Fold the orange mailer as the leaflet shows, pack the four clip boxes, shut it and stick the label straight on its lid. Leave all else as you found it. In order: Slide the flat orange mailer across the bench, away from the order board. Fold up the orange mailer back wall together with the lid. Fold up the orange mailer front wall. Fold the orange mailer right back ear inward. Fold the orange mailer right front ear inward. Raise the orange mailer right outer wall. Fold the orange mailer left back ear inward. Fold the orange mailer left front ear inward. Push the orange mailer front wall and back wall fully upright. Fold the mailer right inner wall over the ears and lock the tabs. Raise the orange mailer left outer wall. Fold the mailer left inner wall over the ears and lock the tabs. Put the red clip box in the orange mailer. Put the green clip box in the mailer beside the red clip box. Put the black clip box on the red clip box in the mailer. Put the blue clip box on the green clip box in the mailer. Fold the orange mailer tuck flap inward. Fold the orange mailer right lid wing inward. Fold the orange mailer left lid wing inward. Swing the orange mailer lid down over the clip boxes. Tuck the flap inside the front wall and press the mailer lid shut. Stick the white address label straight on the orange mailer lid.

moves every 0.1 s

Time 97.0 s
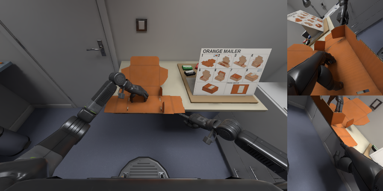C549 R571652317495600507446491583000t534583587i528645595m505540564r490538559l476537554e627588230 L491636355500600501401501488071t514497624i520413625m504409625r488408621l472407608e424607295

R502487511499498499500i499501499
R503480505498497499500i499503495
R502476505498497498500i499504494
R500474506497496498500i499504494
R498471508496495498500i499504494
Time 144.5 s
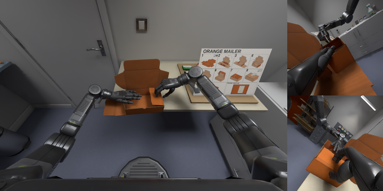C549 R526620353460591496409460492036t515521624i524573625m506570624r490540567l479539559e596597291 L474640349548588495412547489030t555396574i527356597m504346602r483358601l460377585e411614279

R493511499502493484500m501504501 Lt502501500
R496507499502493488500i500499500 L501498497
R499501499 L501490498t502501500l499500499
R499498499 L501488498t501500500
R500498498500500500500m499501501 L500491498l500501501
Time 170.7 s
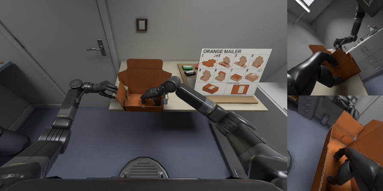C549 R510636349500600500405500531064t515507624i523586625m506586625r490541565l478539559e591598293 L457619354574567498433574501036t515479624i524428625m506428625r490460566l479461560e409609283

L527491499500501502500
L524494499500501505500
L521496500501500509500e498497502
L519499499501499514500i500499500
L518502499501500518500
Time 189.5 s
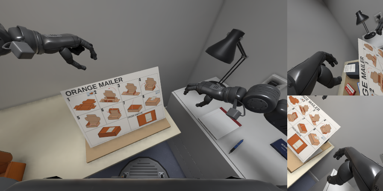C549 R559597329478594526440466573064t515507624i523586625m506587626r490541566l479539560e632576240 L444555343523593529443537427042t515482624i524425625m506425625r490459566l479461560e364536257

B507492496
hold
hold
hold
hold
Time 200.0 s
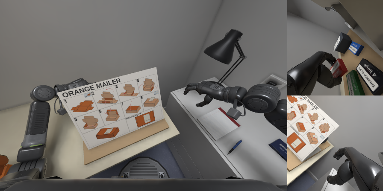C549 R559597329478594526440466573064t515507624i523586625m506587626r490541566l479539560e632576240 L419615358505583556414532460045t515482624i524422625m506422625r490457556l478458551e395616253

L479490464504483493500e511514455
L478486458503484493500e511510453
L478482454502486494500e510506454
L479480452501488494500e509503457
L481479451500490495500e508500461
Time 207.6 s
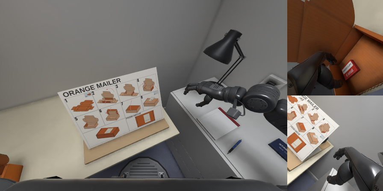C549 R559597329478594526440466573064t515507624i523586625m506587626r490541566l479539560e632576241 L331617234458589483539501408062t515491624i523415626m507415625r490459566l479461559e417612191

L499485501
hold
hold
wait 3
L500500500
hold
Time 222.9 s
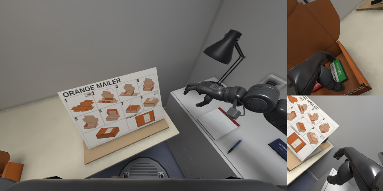C549 R559597329478594526440466573064t515507624i523586625m506587626r490541566l479539560e632577241 L352635244496599509543510410083t515503624i523405626m507406626r490457556l478459551e428613187

Lt501505500i500496500r500502506l501502506
Lt501501500r500501504
hold
Lr500500502l500500502
hold
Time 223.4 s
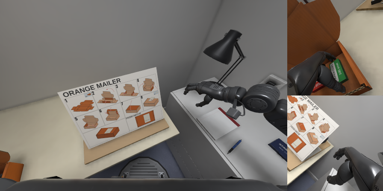C549 R559597329478594526440466573064t515507624i523586625m506587626r490541566l479539560e632577241 L352635244496599509543510410094t515508624i524400626m507400626r490459563l478461557e428613187

Lr500500502l501500502
L499496501r500500502
L500484501t500499501r500500502l501500502
L500472500l500500501
L500466501t500498500r500501501
L500464501500501500500
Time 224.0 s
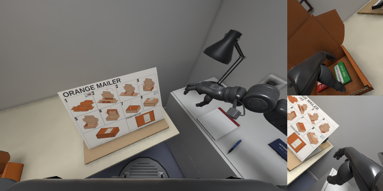C549 R559597329478594526440466573064t515507624i523586625m506587626r490541566l479539560e632577241 L352626243496599509543510410092t515507625i524400626m507400626r490459565l479461560e425610184

L504463502502502501500
L510466503503505502500
L520476505506509503500
L528487506508513504500
L532493507510515504500e525512505
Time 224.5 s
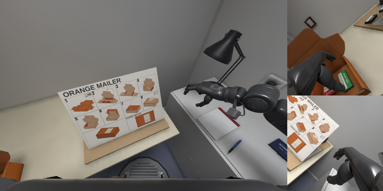C549 R559597329478594526440466573064t515507624i523586625m506587626r490541566l479539560e632577241 L360611245493598518531519407092t515506624i523400626m507400626r490460566l478461560e426607182

L533494508510515504500
L532495510510515503500
L532497514509516502500
L532501521507517502500
L532505528504518502500
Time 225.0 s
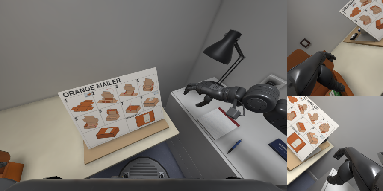C549 R559597330478594526440466573064t515507624i523586625m506587626r490541566l479539560e632577242 L377610252495593536502536407092t515506624i523400626m507400626r490460566l478461560e436613185

L530510535501517502500
L527514541499517502500
L524517545497516503500e487512518
L521518546495515504500e482512520
L519519547494513504500e477511522
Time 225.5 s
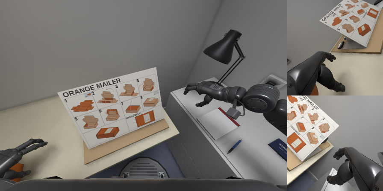C549 R559597329478594526440466573064t515507624i523586625m506587626r490541566l479539560e632577241 L392617273500594534473532409092t515506624i523400626m507400626r490460566l478461560e431618193

L517518548493513504500e473509524
L516516549493513504500e469508528
L516512550494512504500e466506533
L516509552494512503500e463505539
L516505552494513501500e462502546
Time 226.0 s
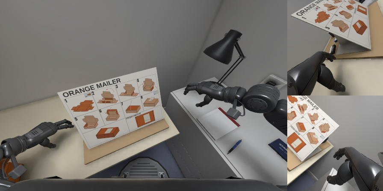C549 R559597329478594526440466573064t515507624i523586625m506587626r490541566l479539560e632577241 L401625298500598522450519415092t515506624i523400626m507400626r490460566l478461560e414622210

L515500552494512499500e463498552
L514495553494512498500e465495557
L513489552495511497500e469491560
L513485551495511495500e474487562
L513483551494510494500e481484564
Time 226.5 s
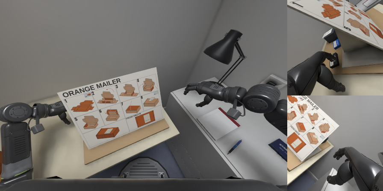C549 R559597329478594526440466573064t515507624i523586625m506587626r490541566l479539560e632577241 L408623321506599511435512425092t515506624i523400626m507400626r490460566l478461560e397619240

L512481552493510494500e487480566
L512481552493510495500e494477566
L511483546494509495500
L507488528
hold
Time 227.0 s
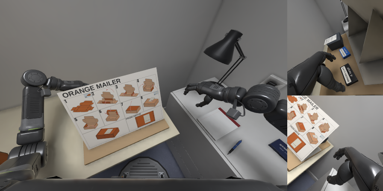C549 R559597329478594526440466573064t515507624i523586625m506587626r490541566l479539560e632576240 L415614346515599496423510437092t515506624i523400626m507400626r490460566l478461560e393608269

L500499499
hold
hold
hold
hold
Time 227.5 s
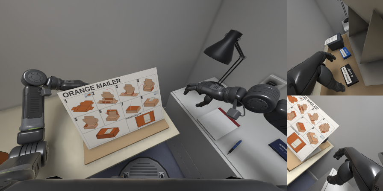C549 R559597329478594526440466573064t515507624i523586625m506587626r490541566l479539560e632577240 L415614346516599497423510437092t515506624i523400626m507400626r490460566l478461560e394608269

L500499499
hold
hold
hold
L502511498500501500500t500502500i500499500m500498500
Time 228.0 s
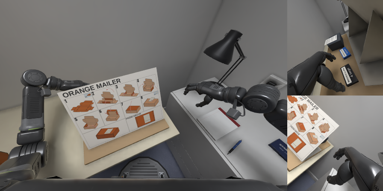C549 R559597329478594526440466573064t515507624i523586625m506587626r490541566l479539560e632577240 L415614346516599497423511437092t515506624i523400626m507400626r490460566l478461560e394608269

L505523496
L506528495i500499500
L505526494
L504523494
L504521495
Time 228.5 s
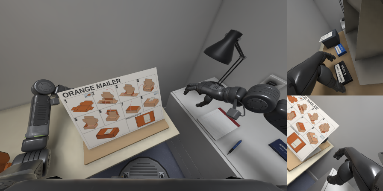C549 R559597329478594526440466573064t515507624i523586625m506587626r490541566l479539560e632577240 L418626343516599497423511437095t515508624i524398626m507398626r490460566l478461560e396613263

L503518496
L502514496
L501507498
hold
L500501500
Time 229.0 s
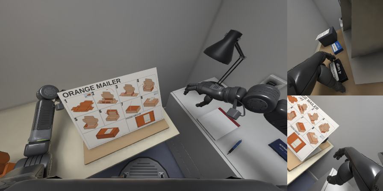C549 R559597329478594526440466573064t515507624i523586625m506587626r490541566l479539560e632577240 L419633342516599497423510437096t515509624i524398626m507398626r490460566l478461560e397615260

Lt500499500
Lt500496501i500502500m500502500
Lt500491501i500508500m500508500
Lt500487501i500511500m500511500
Li500510500m500511500
Lt500487501i500496500m500505500
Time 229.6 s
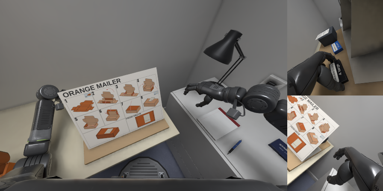C549 R559597329478594526440466573064t515507624i523586625m506587626r490541566l479539560e632577241 L419632342515599497423510437079t515503624i524410626m507410626r490460566l478461560e397615260

Lt500494500m500504500
Lt500494501i500502500m500502500
Lt500489502i500510500m500505500r500499498l501500498
Lt500483502i500511500m500507499r500500497
Lr500500497l501500497
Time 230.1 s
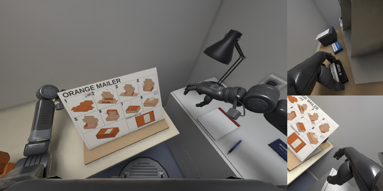C549 R559597329478594526440466573064t515507624i523586625m506587626r490541566l479539560e632577241 L419632342515599497423510437076t515503625i524412626m507411625r490460564l479461558e397615260

Lr500500497
Lt501483501r500500497l501500497
Lr500500497
L500499501r500500497l500500498
L498487505r500499497l500500498
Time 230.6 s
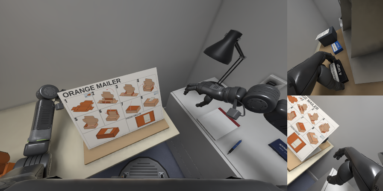C549 R559597329478594526440466573064t515507624i523586625m506587626r490541566l479539560e632577241 L419632342515599497423510437075t515501625i524411626m507411625r490460559l479461554e397615260

L496472508
L494461509t500485501i499506500m500507500r500499498l500499498e494487520
L493462505501499499500e495489516
L494478488506495499500
L496497469510491498500r499499499l500499499
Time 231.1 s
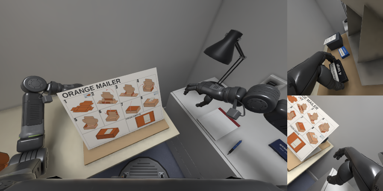C549 R559597329478594526440466573064t515507624i523586625m506587626r490541566l479539560e632577240 L416617341516599503426515434075t515501625i523411626m507410626r490459557l479460552e394612263

L498512455513488498500
L498516450514486498500e527530424
L496515447512486499500r500498499l500499500e537525424
L492511446510486499500e541516427
L487505446506486500500e537505434
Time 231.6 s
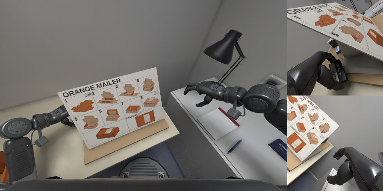C549 R559597329478594526440466573064t515507624i523586625m506587626r490541566l479539560e632576241 L413624315515594529445533423075t515501625i523411626m507411626r490457556l478458551e409624226

L483499446503487501500e532498442
L481493448501489501500
L479490450500490500500
L477487452498490499500
L475484453497490499500
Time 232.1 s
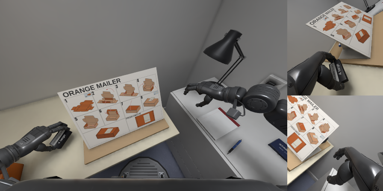C549 R559597329478594526440466573064t515507624i523586625m506587626r490541566l479539560e632577241 L402619288508594533462533414075t515501625i523411626m507411626r490457556l478458551e422620200

L475482454496491499500e505486473
L474481455495492499500e502485477
L473481457495492499500e498483478
L472480457495492498500
L471481457495491498500
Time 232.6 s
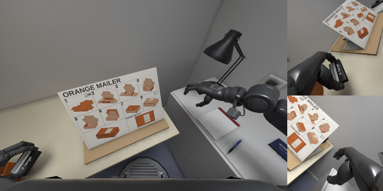C549 R559597329478594526440466573064t515507624i523586625m506587626r490541566l479539560e632577241 L388609264504596526476527407075t515501625i523411626m507411626r490457556l478458551e423612187

L469481458495491498500
L466483459495490497500
L464486460495489497500
L461490462495487497500
L458493466495486496500
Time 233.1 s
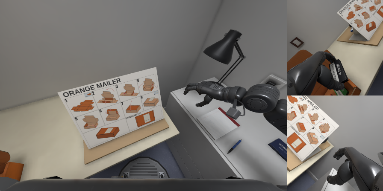C549 R559597329478594526440466573064t515507624i523586625m506587626r490541566l479539560e632577242 L369602242504598519498519402075t515501625i523411626m507411626r490457556l478458551e419601178

L453500471495484496500
L450507478496483496500
L449515488497482497500
L448521495497481497500
L448524499497481496500
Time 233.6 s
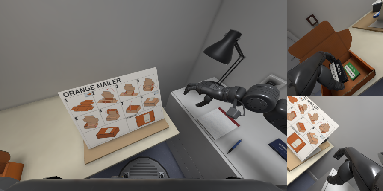C549 R559597330478594526440466573064t515507624i523586625m506587626r490541566l479539560e632577242 L346607234506599515526513404075t515501625i523411626m507411626r490457556l478458551e410596178

L452523500498482497500
L469515501499489499500
hold
L499500502
hold
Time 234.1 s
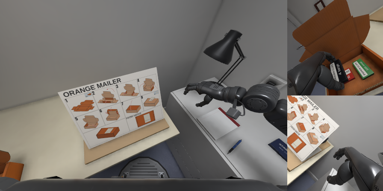C549 R559597330478594526440466573064t515507624i523586625m506587626r490541566l479539560e633577242 L332613233507599515542511410075t515501625i523411626m507411626r490457556l478458551e405595182

L501502502500499500500
L501514502
L501527501
L501533500499500501500
L501531500
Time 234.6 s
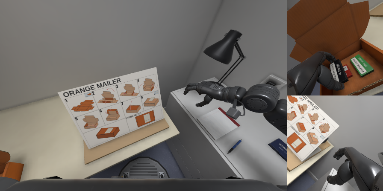C549 R559597330478594526440466573064t515507624i523586625m506587626r490541566l479539560e633577242 L333623233506599515543510410075t515501625i523411626m507411626r490457556l478458551e407599183

L501524501
L500517501
L500508501500500500500t500486500i500507500m499508499
hold
hold
hold
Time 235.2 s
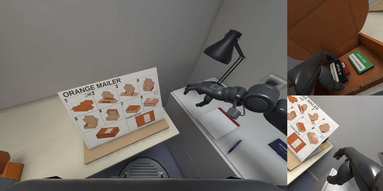C549 R559597330478594526440466573064t515507624i523586625m506587626r490541566l479539560e632577241 L332630233506599514543510410075t515501624i524411625m506411625r490457556l478458551e409602184

Lt500490501i500505500m500505499
Lt500497500i500502500m500502500
Lt500501500i500499500m500499500
Lt500501500i500499500m500499500
Lt500501500i500498500m500498500
Lt500502500i500498500m500498500
Lt500505500i500493500m500493500r500501501l500501501
Li500492500m500492500r500501502l500500503
Lt500501500r500502506l500501504
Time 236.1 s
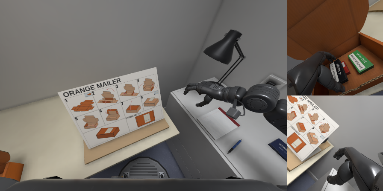C549 R559597329478594526440466573064t515507624i523586625m506587626r490541566l479539560e632577242 L332631233506599514543510410090t515508624i524402625m506403625r490458557l478459552e409602184

Lr500501504
Lr500501507l501502505
Lr500501505l501502503
Lr500501503l501501503
Lr500500502
L501497501r500500501
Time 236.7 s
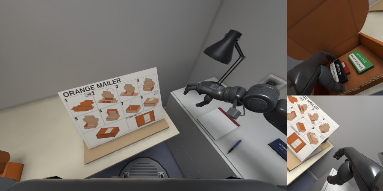C549 R559597330478594526440466573064t515507624i523586625m506587626r490541566l479539560e632577242 L332631233506599514543510410091t515506624i524400625m506400625r490460565l478461559e409602184

L501484501l500500501
L500470501
L501461502
L505458501500500498500
L516458500501499495500e496494498
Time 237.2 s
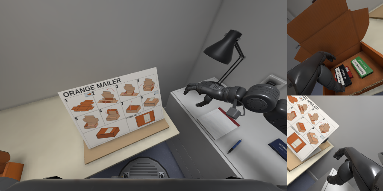C549 R559597330478594526440466573064t515507624i523586625m506587626r490541566l479539560e632577242 L333616233507599514543510410091t515506624i524400625m506400625r490460566l478461560e406597181

L527458499502499493500e500501501
L535460497502498491500e505499496
L539460497502498489500
L540462500502499490500
L541465505502501491500
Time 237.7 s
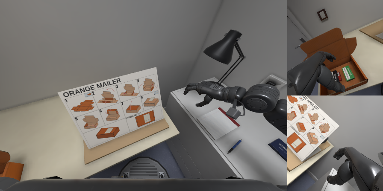C549 R559597330478594526440466573064t515507624i523586625m506587626r490541566l479539560e632577242 L351595232521596518547507412091t515506624i524400625m506400625r490460566l478461560e408595179

L541474517503504494500
L541482529503508498500
L538492540503511502500
L534499545504513505500
L531505548505514507500
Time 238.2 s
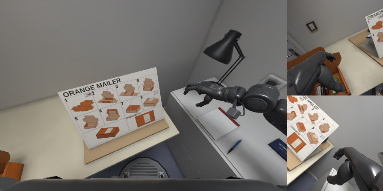C549 R559597330478594526440466573064t515507624i523586625m506587626r490541566l479539560e632577242 L372587247524595519533510406091t515506624i524400625m506400625r490460566l478461560e409597180

L527509549505515508500
L525513550505515508500
L523515550506514509500
L522516550507514509500
L519515547507513509500
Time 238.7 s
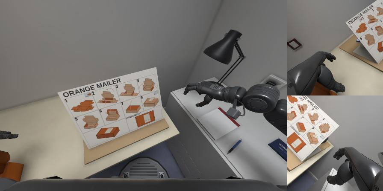C549 R559597329478594526440466573064t515507624i523586625m506587626r490541566l479539560e632577241 L384593270516596522508521403091t515506624i524400625m506400625r490460566l478461560e406605190

L512509530505508505500
L504503512502503502500
hold
hold
hold
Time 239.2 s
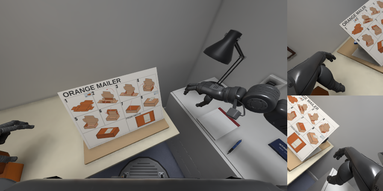C549 R559597329478594526440466573064t515507624i523586625m506587626r490541566l479539560e632577241 L388596280512596526497527404091t515506624i524400625m506400625r490460566l478461560e405608193

hold
L499500502
L499500502
L499500502
hold
hold
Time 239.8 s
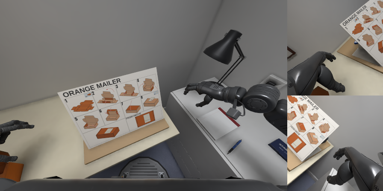C549 R559597329478594526440466573064t515507624i523586625m506587626r490541566l479539560e632577241 L388596280512596526497527404091t515506624i524400625m506400625r490460566l478461560e405608193

L508507519503506503500
L516515538507511507500
L519519548508514508500
L518519549509513507500e499516527
L518520550509513507500
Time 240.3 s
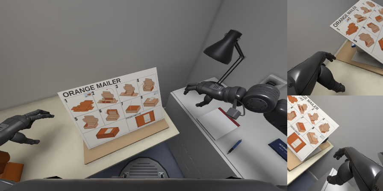C549 R559597329478594526440466573064t515507624i523586625m506587626r490541566l479539560e632577241 L395604297508594534477535409091t515506624i524400625m506400625r490460566l478461560e403613202

L518520549509513506500
L518520549509513505500
L519519550509513504500
L520519550508512503500e499511535
L520518550507512502500e499510538
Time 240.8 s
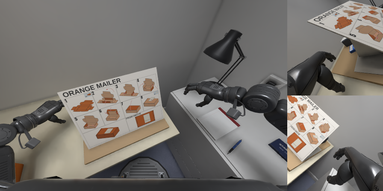C549 R559597329478594526440466573064t515507624i523586625m506587626r490541566l479539560e632576241 L405614323510588546455545423091t515506624i524400625m506400625r490460566l478461560e401619219

L521517550506513502500e497507541
L523516549505514501500e495503544
L525514549502514500500e495500548
L527511548499515500500e495497554
L528506543494515499500
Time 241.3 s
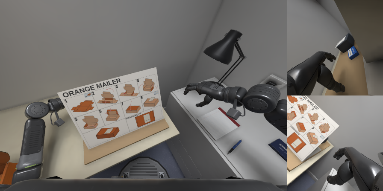C549 R559597329478594526440466573064t515507624i523586625m506587626r490541566l479539560e632576241 L418621348521586547437548439091t515506624i524400625m506400625r490460566l478461560e399620243

L528502535489513499500
L526495524485510499500
L523491514483508500500
L520489508482506500500
L518489506481504499500
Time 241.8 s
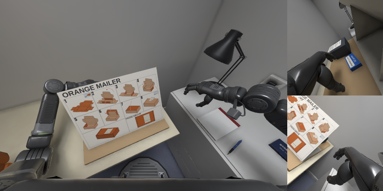C549 R559597329478594526440466573064t515507624i523586625m506587626r490541566l479539560e632576240 L431620358528594518426533441091t515506624i524400625m506400625r490460566l478461560e396612267

L518489505481503499500
L519489505481503499500
L519489505481502499500
L518490504482501499500
L511493502489501499500
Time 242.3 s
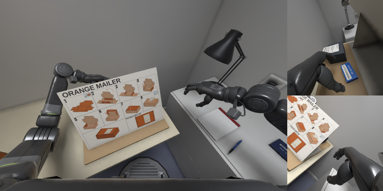C549 R559597329478594526440466573064t515507624i523586625m506587626r490541566l479539560e632576240 L441615359529594483424512436091t515506624i524400625m506400625r490460566l478461560e400603284

hold
L499499499500500500500
hold
L499501499t500502500i500498500m500498500
L503511497
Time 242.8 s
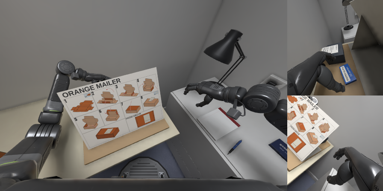C549 R559597329478594526440466573064t515507624i523586625m506587626r490541566l479539560e632576240 L442614359529594480424510436093t515507624i524399625m506400625r490460566l478461560e401603285

L506521494
L507527492
L506525493
L506523494
L506521494
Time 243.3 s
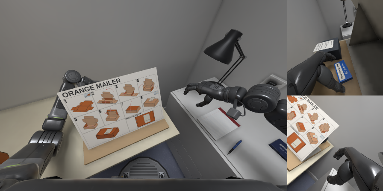C549 R559597329478594526440466573064t515507624i523586625m506587626r490541566l479539560e632576240 L445627356529594480424510436095t515508624i524398625m506398625r490460566l478461560e402608280

L505518495
L503514496
L501507498
hold
hold
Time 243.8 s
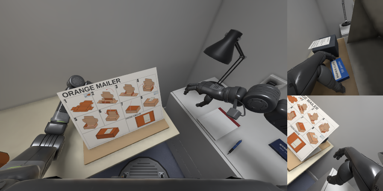C549 R559597329478594526440466573064t515507624i523586625m506587626r490541566l479539560e632576240 L447632355529594480424510436096t515509624i524398625m506398625r490460566l478461560e403610278

Lt500492501i500506500m500506500
Lt500487501i500512500m500511500
Lt500486501i500511500m500512500
Lt500492501i500499500m500499500
Lt500491501i500501500m500501500r500500499l501500499
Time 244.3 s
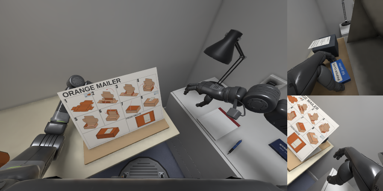C549 R559597329478594526440466573064t515507624i523586625m506587626r490541566l479539560e632576241 L446632355529594480424510436082t515504624i524407626m506407625r490460566l478461560e403610278

Lt500485501i500504500m500505499r500500497l501500497
L501502500t500481501i500508500m500509499
Lt500481501m500506500r500500497l501500497
Lt500480501i499506500m500506500r500500497l501499497
hold
Lr500500497l500500498
